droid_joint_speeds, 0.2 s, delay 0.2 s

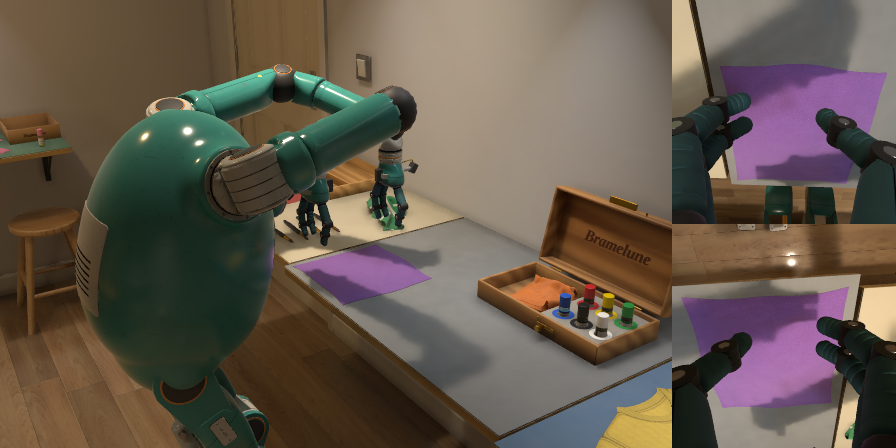R joints 118 21 -95 104 100 -66 13, 328 89 119, 0 0 -100, 0 100 0, 55, tips 0 -37 145, 12 36 147, -12 36 147. L joints 108 41 -97 80 -76 71 -33, 540 89 118, 0 1 -100, 0 -100 -1, 55, tips 0 37 145, 12 -36 147, -12 -36 147. Torso joints 461. Base. Camera -423 -1338 796, 46 81 -37, 87 -50 -2

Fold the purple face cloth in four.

[-0.07, -0.03, -0.06, -0.02, -0.09, 0.05, 0.02, 0.56, 0.000, 0.000, 0.000, 0.000, 0.000, 0.000, 0.000, 0.000, 0.000, -0.07, -0.05, -0.02, -0.05, -0.04, -0.06, 0.00, 0.56, 0.000, 0.000, 0.000, 0.000, 0.000, 0.000, 0.000, 0.000, 0.000, 0.000, 0.000, 0.000, 0.00]
